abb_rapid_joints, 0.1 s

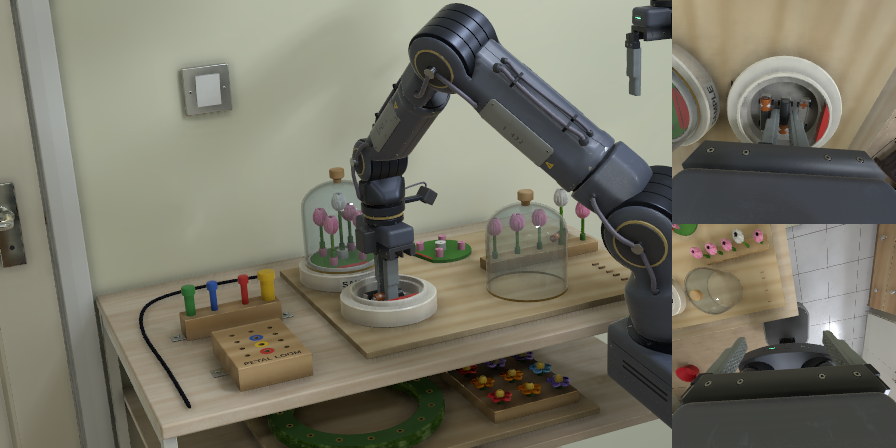R joints 92 -44 99 81 24 93 10, 377 -7 342, 0 0 -100, 0 -100 0, 110. L joints 40 34 14 91 -33 51 -86, 446 451 43, 0 0 -100, -98 -22 0, 13. Torso joints 538. Base. Camera -1097 894 673, 93 -22 -30, -25 -97 -7
T_ROB_R: MoveAbsJ [92.1,-44.2,99.5,81.4,23.7,93.3,10.2], vmax, fine, tool0;
T_ROB_R: g_MoveTo 110.0;
T_ROB_L: MoveAbsJ [40.3,33.6,14.4,90.6,-33.4,51.2,-86.4], vmax, fine, tool0;
T_ROB_L: g_MoveTo 12.8;
Set_torso [538.0];
Set_base [0.0,0.0,0.0];

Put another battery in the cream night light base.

T_ROB_R: MoveAbsJ [92.3,-44.3,99.6,81.1,23.8,93.4,10.2], vmax, fine, tool0;
T_ROB_L: MoveAbsJ [40.3,34.8,14.0,90.6,-33.9,50.0,-86.0], vmax, fine, tool0;
T_ROB_L: g_MoveTo 0.0;
Set_base [-0.2,0.1,0.0];
